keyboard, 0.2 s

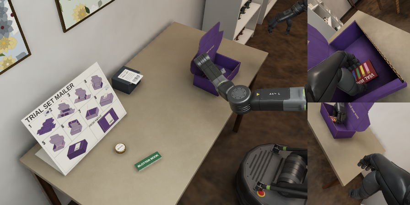R 711 920 1425, -1 100 1, -100 -1 7, 72, tips 15 3 124, 21 91 125, 4 90 125, -13 91 121, -27 93 108. L 312 1071 1181, 0 100 0, -60 0 -80, 50, tips 15 -12 124, 21 -77 125, 4 -78 125, -12 -78 122, -27 -73 109. Base. Camera 1089, 0 73 69, 100 0 0

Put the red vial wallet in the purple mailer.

L> x14 thumb 0 23 7 index 1 -13 4 middle 0 -7 2 ring -1 -4 0
